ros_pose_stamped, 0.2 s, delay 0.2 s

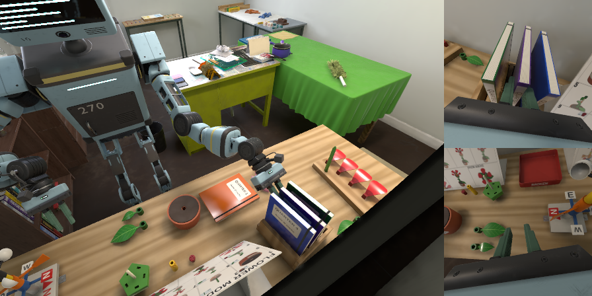R 502 -223 169, 63 13 -77, 21 -98 0, 26. L 785 445 183, 84 13 -53, 15 -99 0, 16. Base. Camera 1030 107 796, -65 31 -69, 46 89 -4
right_pose: {position: {x: 0.5020, y: -0.2230, z: 0.1692}, orientation: {x: -0.935, y: -0.097, z: -0.341, w: 0.036}}
right_gripper: {position: 0.0259}
left_pose: {position: {x: 0.7851, y: 0.4450, z: 0.1832}, orientation: {x: -0.872, y: -0.066, z: -0.483, w: 0.037}}
left_gripper: {position: 0.0159}
base: {forward: 0.0000, left: 0.0000, turn_left: 0.000}

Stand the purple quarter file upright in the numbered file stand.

right_pose: {position: {x: 0.5022, y: -0.2227, z: 0.1691}, orientation: {x: -0.934, y: -0.097, z: -0.341, w: 0.036}}
left_pose: {position: {x: 0.7855, y: 0.4451, z: 0.1830}, orientation: {x: -0.872, y: -0.065, z: -0.484, w: 0.037}}
left_gripper: {position: 0.0000}
base: {forward: 0.0000, left: 0.0002, turn_left: 0.000}
